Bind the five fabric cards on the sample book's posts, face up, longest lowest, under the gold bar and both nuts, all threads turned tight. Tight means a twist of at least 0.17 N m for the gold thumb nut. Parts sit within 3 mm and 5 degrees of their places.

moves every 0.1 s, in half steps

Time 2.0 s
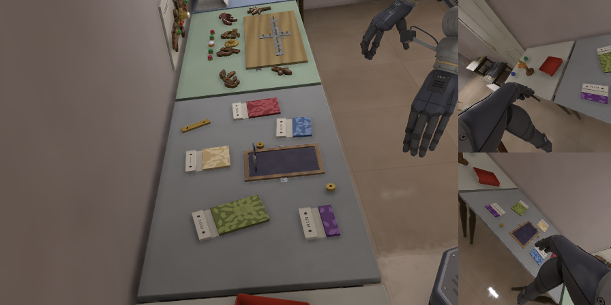C536 R591655560500600500403500476096t515488623i521606624m504606625r487607622l472604602e664662570 L578650451497600505563498577096t515512623i521394624m504394625r487393622l472396602e654651471

R504498498 L504498498
B502499499
B507495497
B515489494
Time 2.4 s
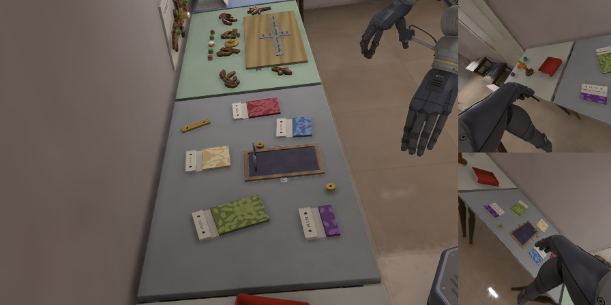C536 R591654561500600500403500476096t515488623i521606624m504606625r487607622l472604602e663662571 L576650452497600505564498577096t515512623i521394624m504394625r487393622l472396602e653651472

R496502502 L496502502 B523484491
B530480488
B536475486
B541471484
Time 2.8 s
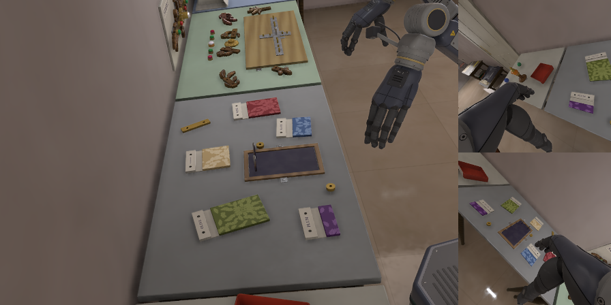C536 R576655572500600500402500480096t515488623i521606624m504606625r487607622l472604602e652662578 L558650463498600505567498575096t515512623i521394624m504394625r487393622l472396602e638651479

B546468481
B550465479
B552462479
B554461478
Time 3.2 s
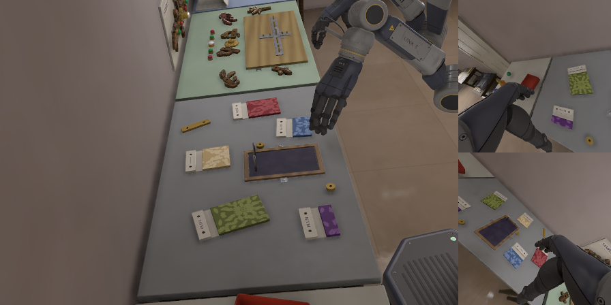C536 R556655589500600500401500486096t515488623i521606624m504606625r487607622l472604602e632662590 L531650482498600505571498570096t515512623i521394624m504394625r487393622l472396602e613651492

B556461477
B556460477
B555461478
B553462478
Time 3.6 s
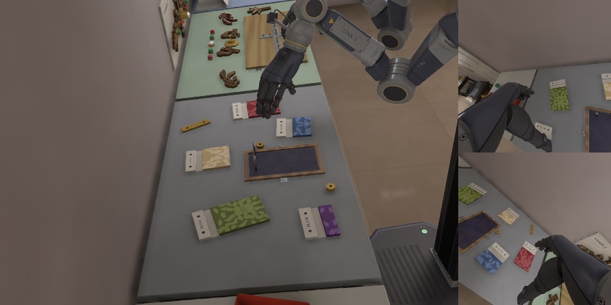C536 R535655610500600500400500493096t515488623i521606624m504606625r487607622l472604602e611662606 L502650505498600505576498565096t515512623i521394624m504394625r487393622l472396602e585651509

B551464479
B547467481
B542471483
B537475485
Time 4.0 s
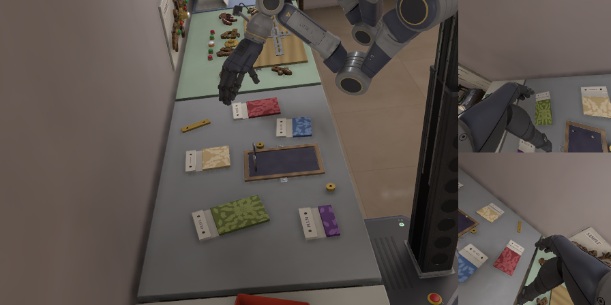C536 R519655629500600500400500499096t515488623i521606624m504606625r487607622l472604602e594663620 L480650525499600505580498561096t515512623i521394624m504394625r487393622l472396602e562651525

B531479488
B524483490
B517488493
B510493496
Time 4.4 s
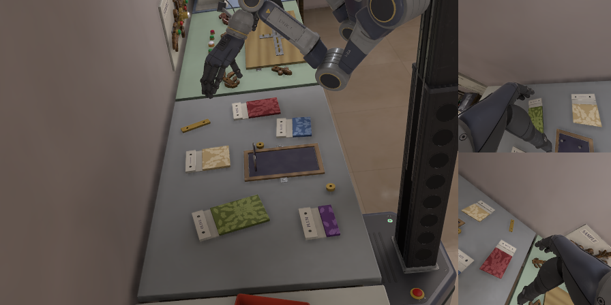C536 R511655638500600500400500501096t515488623i521606624m504606625r487607622l472604602e585663628 L470650535499600505581498558096t515512623i521394624m504394625r487393622l472396602e550651534

hold
hold
hold
hold
